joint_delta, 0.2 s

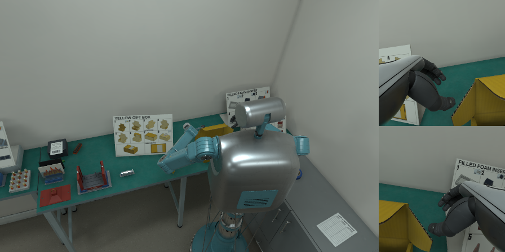R joints 44 24 -52 78 30 -43 59, 595 -84 196, 13 49 -86, 99 -9 10, 44, tips 15 18 125, 21 76 125, 4 76 125. L joints 19 38 -34 107 7 -59 86, 519 232 197, 34 -37 -86, -84 -53 -10, 43, tips 15 -18 124, 21 -76 125, 4 -76 125. Torso joints 506. Base. Camera -797 455 1472, 73 -11 -68, -9 -99 6

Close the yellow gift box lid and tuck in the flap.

R514514444491531557430499i500500500m500500500 L505511462487493552444501t501501500i500500500m500500500
